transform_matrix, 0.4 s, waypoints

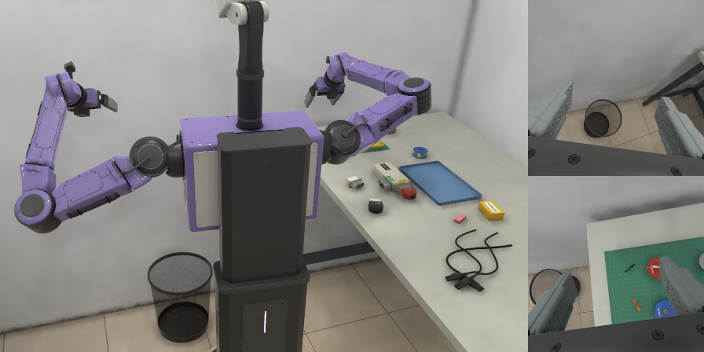R 610 -378 176, 56 11 -82, 13 -99 -4, 94. L 429 386 275, 73 -36 -58, -32 -93 17, 94. Base. Camera -1156 251 906, 85 -20 -49, -22 -97 2
right matrix: 0.821 0.132 0.555 0.610 0.086 -0.990 0.109 -0.378 0.564 -0.042 -0.824 0.176; gripper: 0.094
left matrix: 0.605 -0.322 0.728 0.429 -0.061 -0.930 -0.361 0.386 0.794 0.174 -0.583 0.275; gripper: 0.094
base: 0.000 0.000 0.000

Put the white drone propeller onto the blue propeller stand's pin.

right matrix: 0.856 -0.051 0.515 0.653 -0.043 -0.999 -0.027 -0.447 0.516 0.001 -0.857 0.114
left matrix: 0.605 -0.323 0.728 0.429 -0.062 -0.930 -0.362 0.386 0.794 0.174 -0.583 0.275
